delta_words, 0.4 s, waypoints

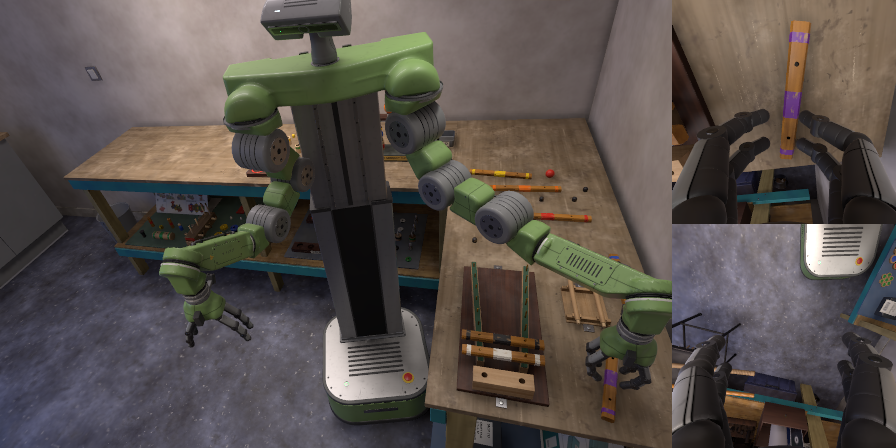R -427 810 618, 0 100 0, 100 0 2, 126, tips 18 -74 147, 18 74 147, -18 74 147, -18 -74 147. L 472 893 476, -1 100 1, 89 2 -45, 32, tips 18 24 146, 18 -24 146, -18 -24 146, -18 24 146. Base. Camera 955, -10 62 78, 99 15 0

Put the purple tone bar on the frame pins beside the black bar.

R right 0 tipaway 0 L right 6 down 2 near 4 tipnear 1 cw 3 open 1t500500500i500500500m500500500r500499500
